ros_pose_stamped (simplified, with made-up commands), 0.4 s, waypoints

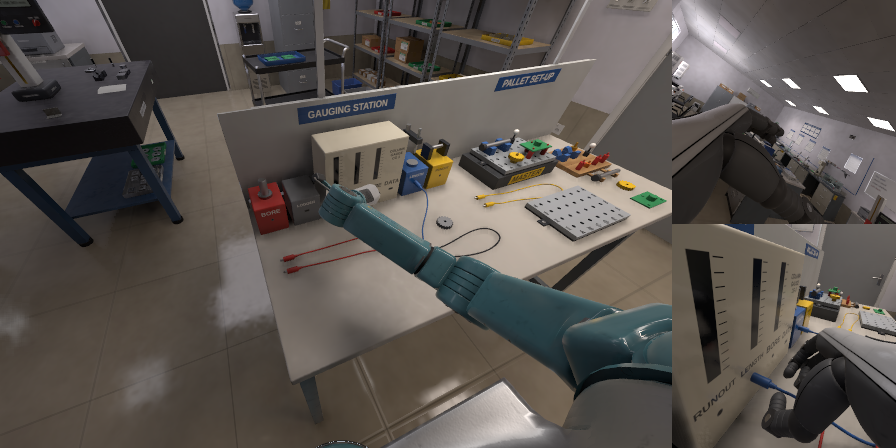R 625 -296 72, 58 -6 -81, 9 -99 13, 12, tips 17 28 106, 18 67 107, 6 43 75. L 142 417 633, 99 12 -4, 10 -92 -37, 96, tips 15 12 123, 21 -106 124, 4 -106 125. Base. Head -22 45. Camera 134 -31 543, 66 -27 -71, -38 -93 0
right_pose: {position: {x: 0.6250, y: -0.2964, z: 0.0721}, orientation: {x: 0.950, y: 0.065, z: 0.301, w: 0.050}}
right_gripper: {position: 0.0121}
right_thumb: {thumb_x: 0.0173, thumb_y: 0.0278, thumb_z: 0.1062}
right_index: {index_x: 0.0176, index_y: 0.0665, index_z: 0.1075}
right_middle: {middle_x: 0.0064, middle_y: 0.0432, middle_z: 0.0746}
left_pose: {position: {x: 0.1423, y: 0.4166, z: 0.6333}, orientation: {x: -0.716, y: 0.093, z: -0.670, w: 0.172}}
left_gripper: {position: 0.0960}
left_thumb: {thumb_x: 0.0151, thumb_y: 0.0120, thumb_z: 0.1231}
left_index: {index_x: 0.0212, index_y: -0.1056, index_z: 0.1243}
left_middle: {middle_x: 0.0041, middle_y: -0.1062, middle_z: 0.1253}
base: {forward: 0.0000, left: 0.0000, turn_left: 0.000}
head: {pan: -0.388, tilt: 0.784}

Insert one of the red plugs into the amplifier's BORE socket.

right_pose: {position: {x: 0.5907, y: -0.2443, z: 0.0786}, orientation: {x: 0.910, y: 0.254, z: 0.323, w: -0.062}}
right_gripper: {position: 0.0127}
right_thumb: {thumb_x: 0.0173, thumb_y: 0.0269, thumb_z: 0.1063}
right_index: {index_x: 0.0176, index_y: 0.0664, index_z: 0.1075}
right_middle: {middle_x: 0.0064, middle_y: 0.0433, middle_z: 0.0747}
left_pose: {position: {x: 0.1423, y: 0.4168, z: 0.6332}, orientation: {x: -0.716, y: 0.093, z: -0.670, w: 0.172}}
